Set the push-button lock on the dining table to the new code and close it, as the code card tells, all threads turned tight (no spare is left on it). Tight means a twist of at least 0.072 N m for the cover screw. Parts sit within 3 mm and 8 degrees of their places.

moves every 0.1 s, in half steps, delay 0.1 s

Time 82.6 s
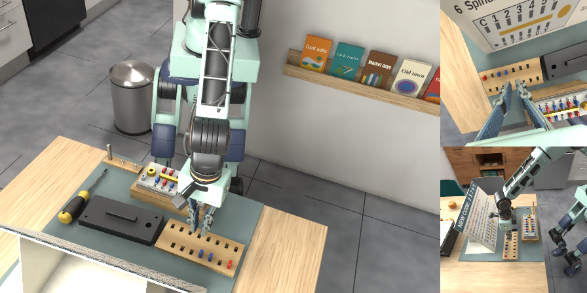C543 R510694384500600501406499533013e511575454

R503552487
R501534496
R500514500
hold
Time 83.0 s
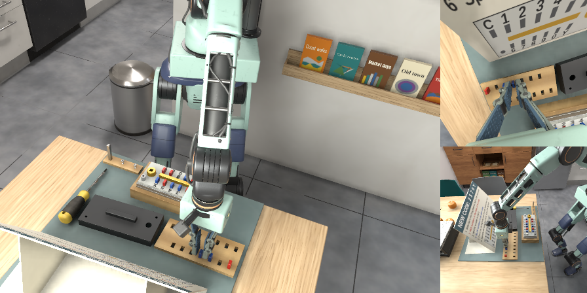C543 R511704381500600500406500533013e511580451

hold
R500500500500500500494
hold
hold
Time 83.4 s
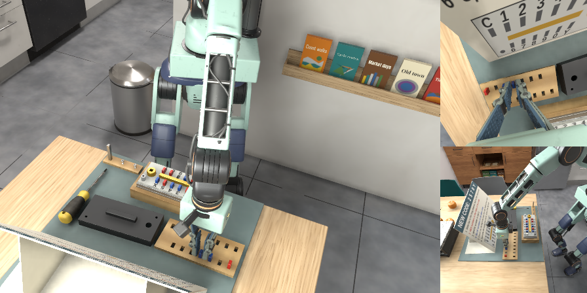C543 R511704381500600500406500533010e511580451

hold
R500500500500500500497
hold
R500496500
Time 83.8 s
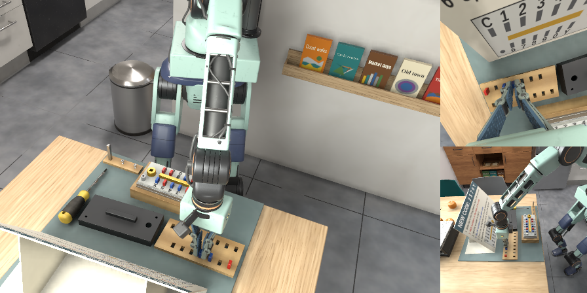C543 R511705381500600500406500533006e511580451

R500478500
R498454502
R492426520
R483410545
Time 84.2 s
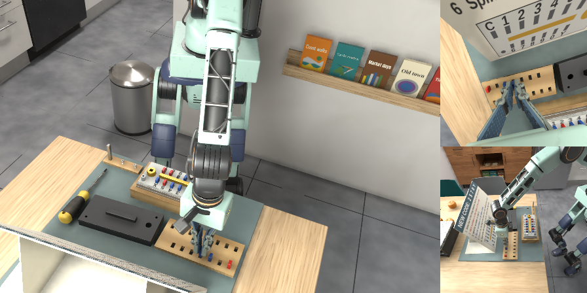C543 R511698382500600500406500533005e510573454

R470426576
R461458603
R458484616
R458496616
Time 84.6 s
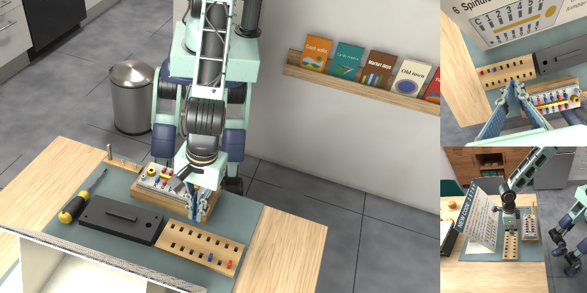C543 R504685400500600499406500533005e507555468

R457500618502500500500
R459502612
R466510596
R472518576
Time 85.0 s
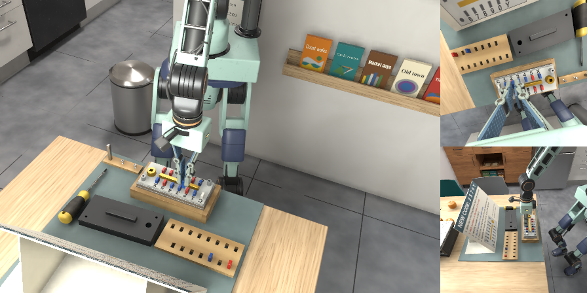C543 R495685424500600499406501533005e502545480

R483522545504500499500
R494522518
hold
R500504500
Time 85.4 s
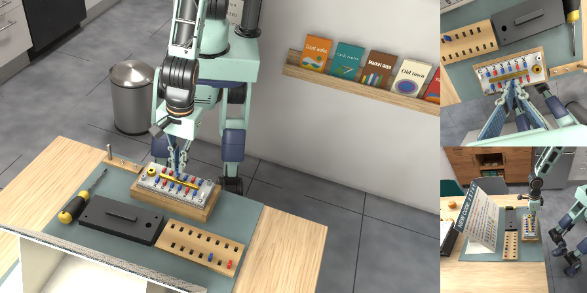C543 R492689432501600500406501533005e501545480

hold
hold
R500502500
R500506500498500502500
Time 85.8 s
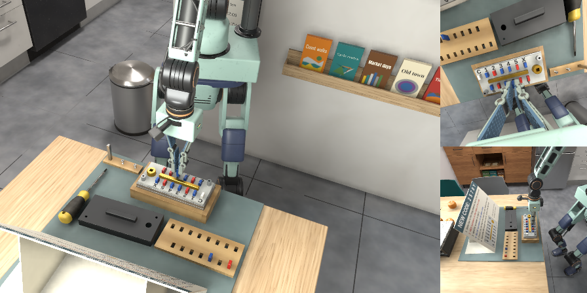C543 R492689432501600500406500533005e501546480

R500510498
R500516498
R500522500
R500524500
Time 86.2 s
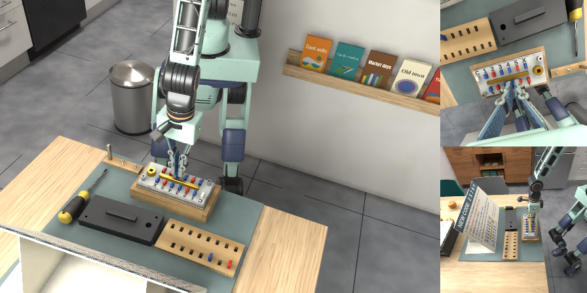C543 R492693432500600500406500533005e501547477

R500516500
hold
hold
R500502500500500500504
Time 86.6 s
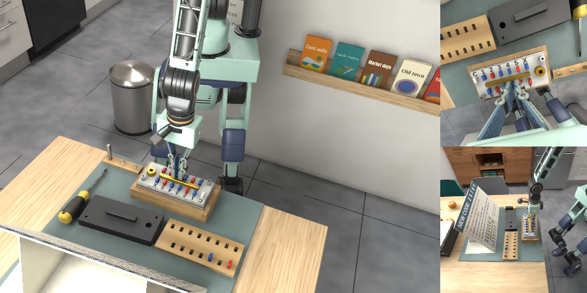C543 R492694432500600500406500533006e501548476

hold
hold
hold
R500488500
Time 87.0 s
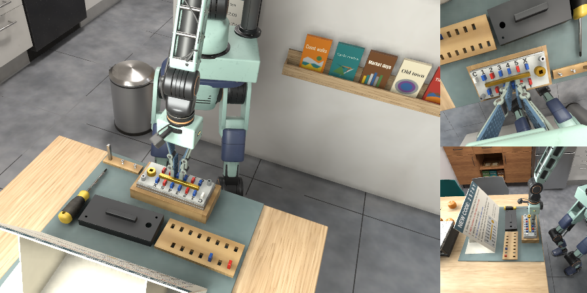C543 R492695432500600500406500533010e501548476

R498470498500496500500
R482464484500474500500
R454474457500438500500
R430488434502408500516
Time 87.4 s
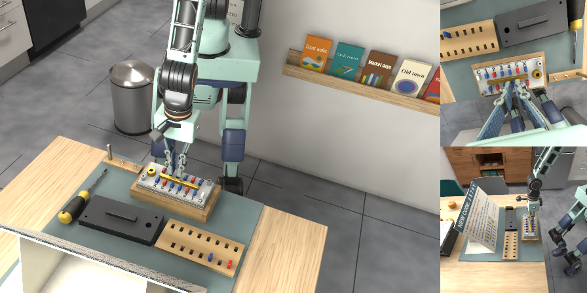C543 R488689428499600499401499511010e497547479

R415496423502390500500
R410502420500384500500
R410510418500384500500
R422524427500392500500
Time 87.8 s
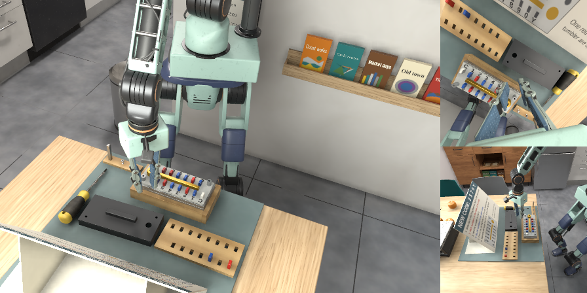C543 R469689411500600500425500434026e479556472

R440540444500406500500
R464544465498428498500
R484536485498454500500
R497524497498476500500
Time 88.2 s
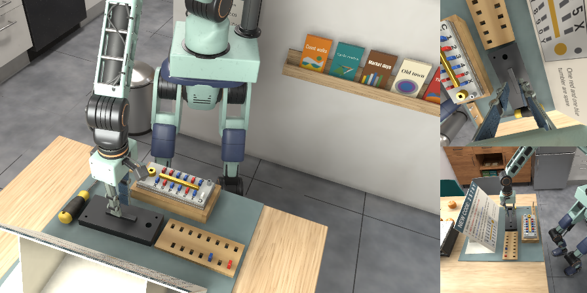C543 R460697403500600501470501405026e468567467

hold
hold
hold
hold
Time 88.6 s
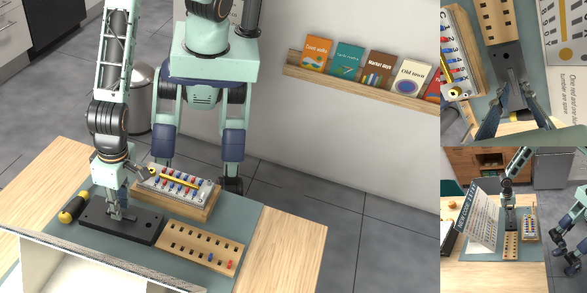C543 R460698403500600500474500404026e468568467

hold
R502506500
R502512500
R502516500
R500516500
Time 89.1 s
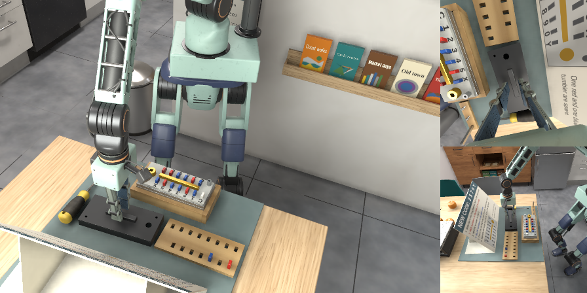C543 R460700403500600500473500404026e467569466

R500514500
R500510500
hold
hold
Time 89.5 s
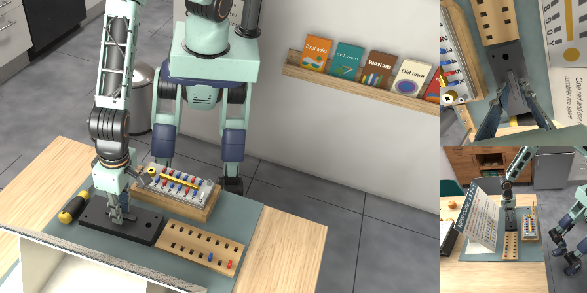C543 R460703403500600500473500404026e467570465

hold
R500500500500500500474
hold
hold
hold
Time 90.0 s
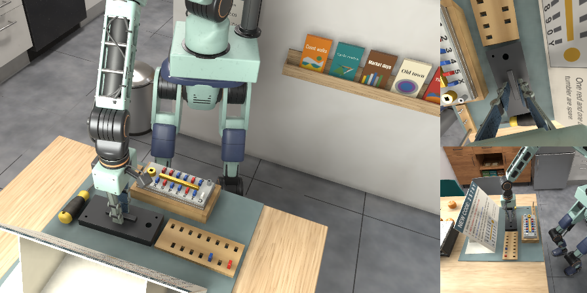C543 R460702403500600500473500404013e467570465

hold
hold
R500488500
R500466500
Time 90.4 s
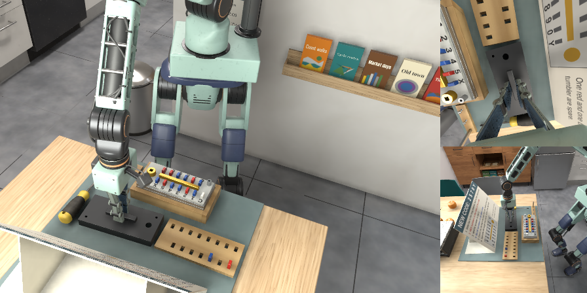C543 R460702403500600500473500404013e467570465

R500432500
R500404500
R505406505502520500500
R516442515502554500500
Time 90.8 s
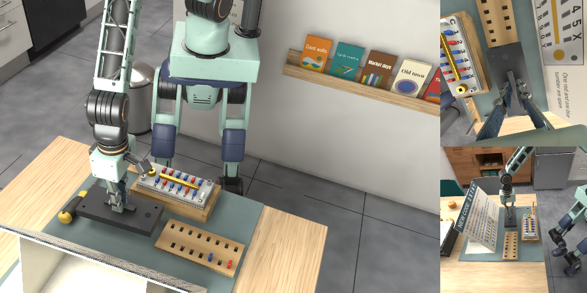C543 R460687403500600499472500404013e470560472

R530474522502584500500
R535490527502604500500
R538496531504614499500
R540500532504618501500
